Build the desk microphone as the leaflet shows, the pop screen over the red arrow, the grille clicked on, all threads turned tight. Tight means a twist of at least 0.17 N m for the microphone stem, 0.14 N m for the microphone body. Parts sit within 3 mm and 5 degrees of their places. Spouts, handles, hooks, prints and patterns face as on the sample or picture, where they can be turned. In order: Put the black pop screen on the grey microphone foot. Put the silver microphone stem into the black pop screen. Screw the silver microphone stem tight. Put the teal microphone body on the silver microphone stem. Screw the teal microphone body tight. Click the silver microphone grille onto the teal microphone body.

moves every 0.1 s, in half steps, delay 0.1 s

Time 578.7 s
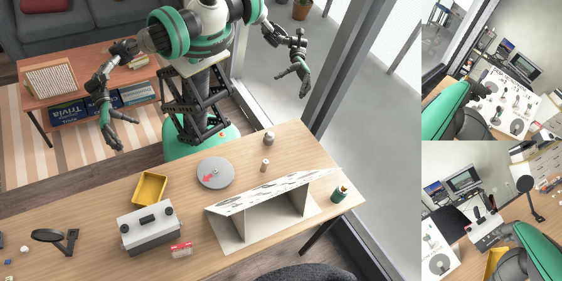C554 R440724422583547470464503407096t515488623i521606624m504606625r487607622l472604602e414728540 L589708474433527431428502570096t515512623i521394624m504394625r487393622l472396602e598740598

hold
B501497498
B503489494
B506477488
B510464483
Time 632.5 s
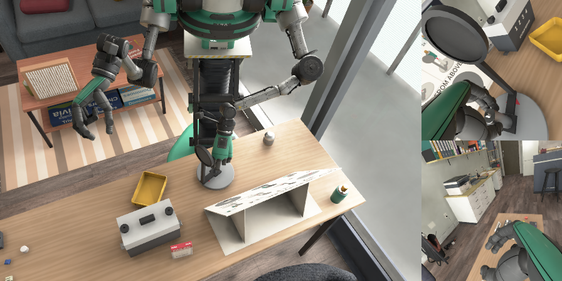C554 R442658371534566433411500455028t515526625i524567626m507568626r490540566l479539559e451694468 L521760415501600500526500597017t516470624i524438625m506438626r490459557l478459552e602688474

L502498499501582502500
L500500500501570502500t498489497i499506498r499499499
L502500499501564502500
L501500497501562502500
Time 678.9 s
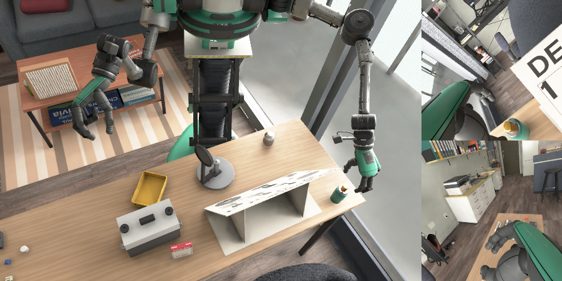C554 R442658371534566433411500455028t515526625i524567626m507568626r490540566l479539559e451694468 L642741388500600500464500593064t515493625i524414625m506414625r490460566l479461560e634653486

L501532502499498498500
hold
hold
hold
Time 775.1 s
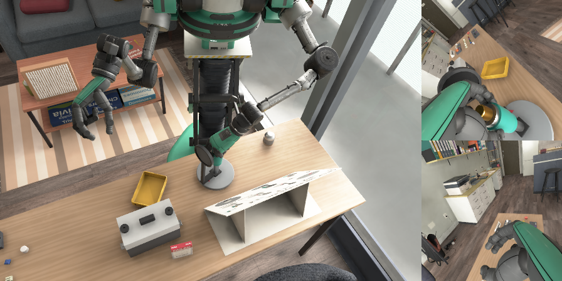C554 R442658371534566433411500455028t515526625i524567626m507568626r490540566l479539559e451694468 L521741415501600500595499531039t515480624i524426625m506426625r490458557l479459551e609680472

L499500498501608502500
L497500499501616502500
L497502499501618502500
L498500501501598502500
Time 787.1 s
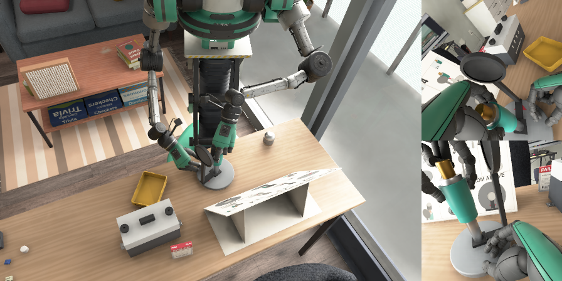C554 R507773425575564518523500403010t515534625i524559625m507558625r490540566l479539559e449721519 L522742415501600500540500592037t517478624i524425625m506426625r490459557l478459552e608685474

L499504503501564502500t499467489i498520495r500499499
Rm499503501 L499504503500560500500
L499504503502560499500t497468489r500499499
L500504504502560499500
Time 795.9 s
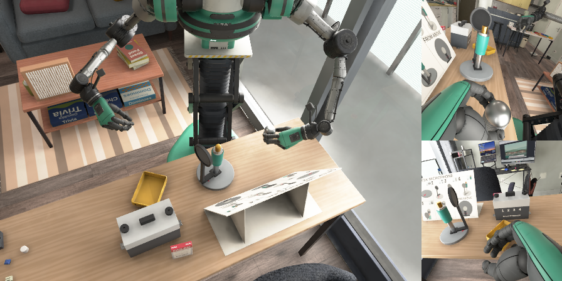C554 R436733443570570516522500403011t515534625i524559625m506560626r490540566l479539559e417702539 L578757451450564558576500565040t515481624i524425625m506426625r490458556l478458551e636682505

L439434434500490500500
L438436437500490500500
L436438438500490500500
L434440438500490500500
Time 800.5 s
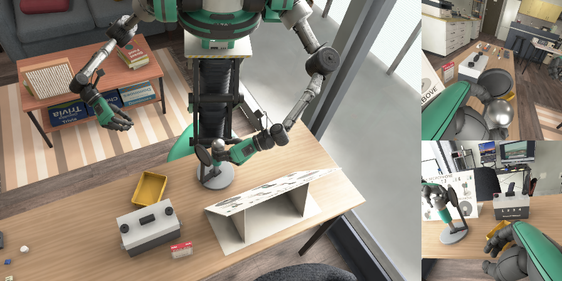C554 R436733443570570516523500403011t515534625i524559625m506560626r490540566l479539559e417702539 L523734413437564544560503580039t522481624i522427625m509428624r490457556l478458551e613683477

hold
L500502496
L500496496
L500492496
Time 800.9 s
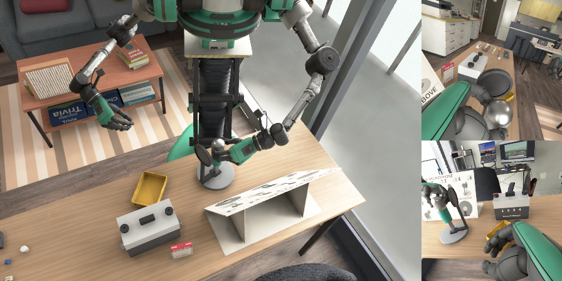C554 R436733443570570516522500403011t515534625i524559625m506560626r490540566l479539559e417702539 L523733413437564544560503580039t521481624i521427625m507428625r490457556l478458551e613683477

L500488496
L503484497
L501482497
L500498500500500500500
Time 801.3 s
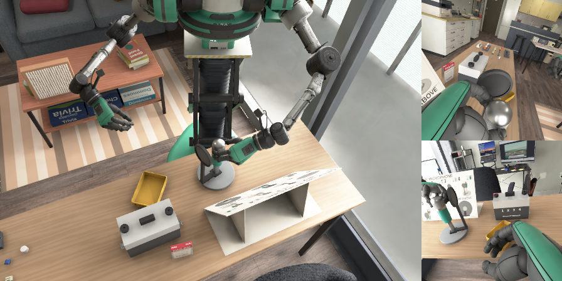C554 R436733443570570516522500403011t515534625i524559625m506560626r490540566l479539559e417702539 L523733413438564545560502580039t518481624i520426626m507427625r490457556l478458551e614683477

L499500498
Lt507444470i500531489m499528487
hold
hold
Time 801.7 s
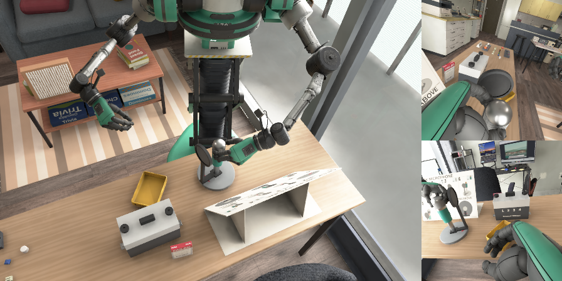C554 R436733443570570516523500403011t515534625i524559625m506560626r490540566l479539559e417702539 L523733413438564545560502580039t519481624i521426626m509427625r490457556l478458551e614683477

hold
L497496499t505447475i498528491m495525490
L497498499t501474493i499513497m497512496
Lt500501500i501500500m501500500
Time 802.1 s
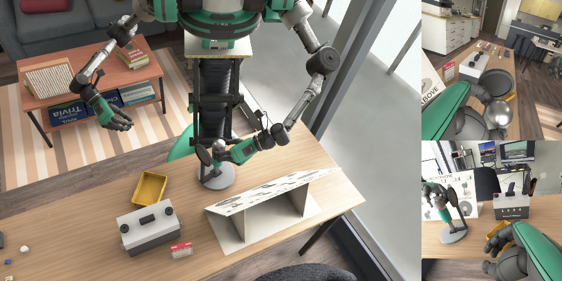C554 R436733443570570516523500403011t515534625i524559625m506560626r490540566l479539559e417702539 L523733413438564545560502580039t519481625i521427626m508427625r490457556l478458551e614683477

Li501499500m502499500
Lt500501500i500498500m502498500
Li500497500m501498500
L501502502t501501499i499496500m501496500
Lt499506499i500491500m499492500r500502503l500502504
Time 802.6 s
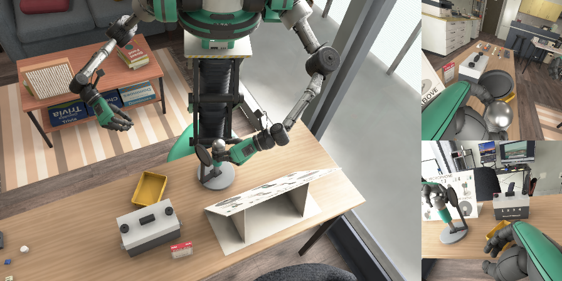C554 R436733443570570516522500403011t515534625i524559625m506560626r490540566l479539559e417702539 L523733412437564545560502580046t519486625i522425626m510425625r490457556l478458551e613683477

L500504500t497511499i501487500m499488500r500501503l500501503
L502498499t496507500i501491500m499492500r500502506l501502506
L507474495t497501501i501498500m498497500r500500504l501501504
L515448490i500502500m498501500r500500504l500500503
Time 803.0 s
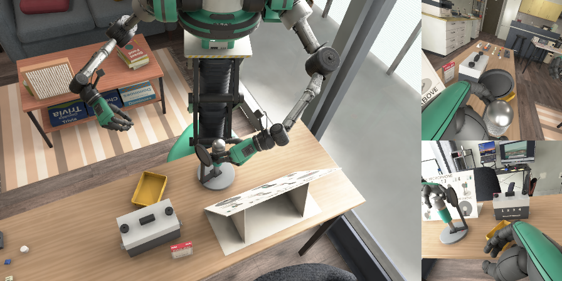C554 R436733443570570516522500403011t515534625i524559625m506560626r490540566l479539559e417702539 L523733412437564545560502580066t517494624i523412626m509414625r490458560l478460555e613683477

L519436488m498501500r500500502l500500502
L519436488t500499500r500500502
L516430498e523464499
L517420506r500501501l501500501e531458502
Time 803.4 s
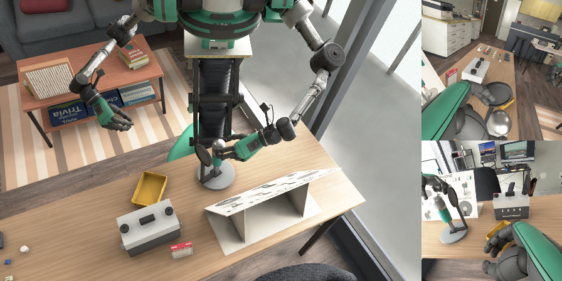C554 R436733443570570516523500403011t515534625i524559625m506560626r490540566l479539559e417702539 L526722410437564544559502580063t515492625i523414626m507414625r490459564l478461558e617678477

L526412511r500501501
L538414513r500501501l500500501
L541430509
L535450505
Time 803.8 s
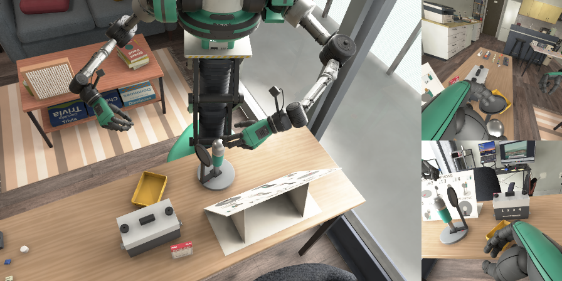C554 R436733443570570516523500403011t515534625i524559625m506560626r490540566l479539559e417702539 L531705412437564544559502581063t515492625i523414626m506414625r490460565l479461559e624670479

L518474501
hold
L500500500
hold
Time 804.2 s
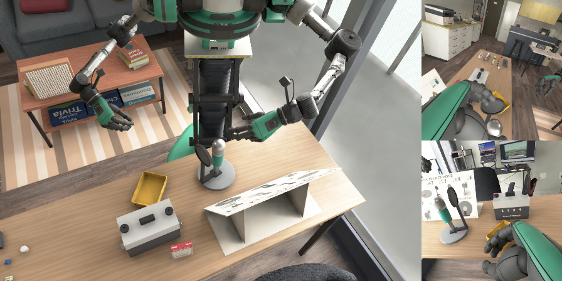C554 R436733443570570516522500403011t515534625i524559625m506560626r490540566l479539559e417702539 L536698413437564544559502581063t515492625i523414626m506414625r490460566l478461560e627668481

hold
L500500500
hold
hold
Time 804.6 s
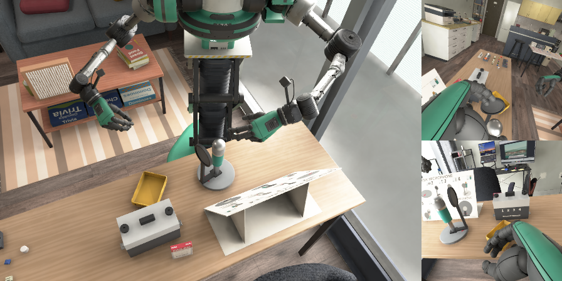C554 R436733443570570516522500403011t515534625i524559625m506560626r490540566l479539559e417702539 L536698413437564545559502580063t515492625i523414626m506414625r490460566l478461560e627668481

hold
hold
hold
hold
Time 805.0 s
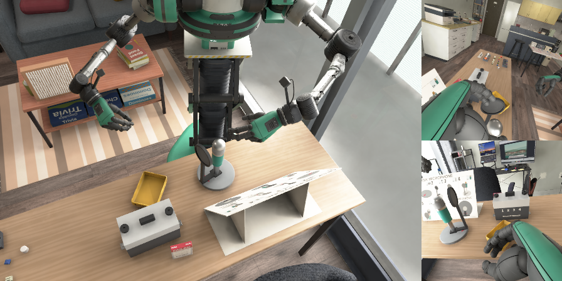C554 R436733443570570516522500403011t515534625i524559625m506560626r490540566l479539559e417702539 L536698413437564545559502580063t515492625i523414626m506414625r490460566l478461560e627668481

done
